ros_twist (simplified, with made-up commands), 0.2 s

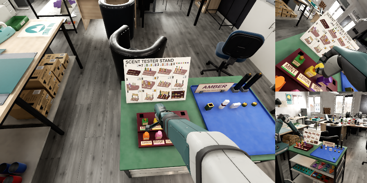R 67 557 136, 3 7 -100, 1 100 7, 11, tips 14 35 124, 21 60 125, 3 61 125. Base. Head 87 53. Camera -56 248 776, 3 61 -80, 100 -5 0

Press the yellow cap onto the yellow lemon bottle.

twist: {linear: {x: 0.000, y: -0.002, z: -0.023}, angular: {x: 0.00, y: 0.00, z: 0.00}}
gripper: {position: 0.000}
thumb: {thumb_x: 0.000, thumb_y: 0.000, thumb_z: 0.000}
index: {index_x: 0.000, index_y: 0.000, index_z: 0.000}
middle: {middle_x: 0.000, middle_y: 0.000, middle_z: 0.000}
cmd_vel: {linear: {x: 0.000, y: 0.000}, angular: {z: 0.00}}
head: {pan: 0.00, tilt: 0.00}
